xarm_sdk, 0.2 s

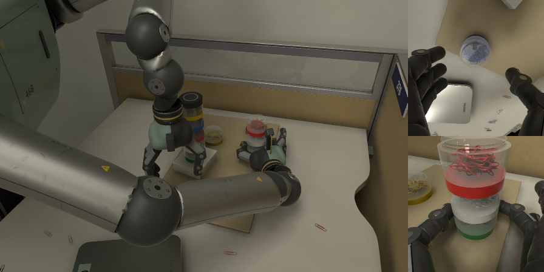R 620 106 39, -8 98 -19, 99 9 7, 51, tips 0 -36 144, 23 78 145, 0 33 147, -23 77 145. L 402 -75 111, 0 0 -100, 100 4 0, 77, tips 0 48 145, 23 -46 147, 0 -46 147, -23 -46 146. Base. Camera 468 -632 609, 0 81 -59, 100 -4 -5
right.set_servo_cartesian([619.5, 105.5, 38.5, 161.2, -78.3, 113.6])
right.set_gripper_position(341)
right.move_thumb(0.0, -35.6, 144.1)
right.move_index(23.0, 78.2, 144.6)
right.move_middle(0.0, 32.7, 146.7)
right.move_ring(-23.0, 77.4, 145.1)
left.set_servo_cartesian([401.7, -75.5, 111.1, 179.9, -0.3, 92.2])
left.set_gripper_position(517)
left.move_thumb(0.0, 48.3, 145.1)
left.move_index(23.0, -45.9, 146.7)
left.move_middle(0.0, -46.1, 146.6)
left.move_ring(-23.0, -45.7, 146.3)
base.move(0.0, 0.0, 0.0)

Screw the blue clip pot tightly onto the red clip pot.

right.set_servo_cartesian([620.0, 105.4, 38.4, 160.9, -78.2, 113.8])
right.set_gripper_position(243)
right.move_thumb(0.0, -6.3, 134.8)
right.move_index(23.0, 77.9, 144.8)
right.move_middle(0.0, -13.3, 127.4)
right.move_ring(-23.0, 77.5, 145.0)
left.set_servo_cartesian([401.9, -75.0, 94.3, 179.9, -0.3, 97.2])
left.set_gripper_position(515)
left.move_thumb(0.0, 47.9, 145.1)
left.move_index(23.0, -45.3, 146.3)
left.move_middle(0.0, -45.8, 146.7)
left.move_ring(-23.0, -46.0, 146.3)
base.move(0.0, 0.1, 0.0)
